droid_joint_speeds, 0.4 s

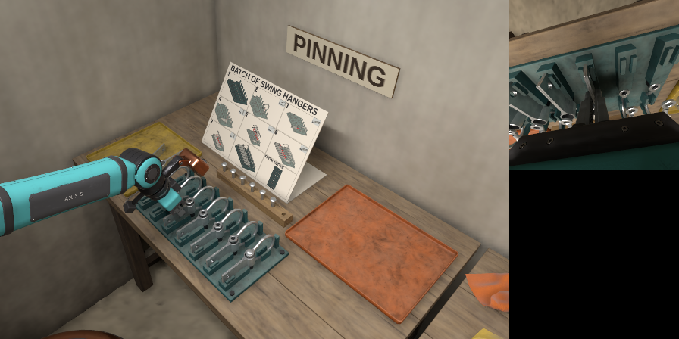R joints -21 -17 128 -6 47 14, 520 155 59, 37 6 -93, -17 99 -1, 4. Base. Camera 258 -609 900, 42 62 -66, 83 -56 0

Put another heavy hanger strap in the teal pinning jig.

[0.00, 0.00, 0.00, -0.01, 0.00, 0.00, 0.78, 0.000, 0.000, 0.000]
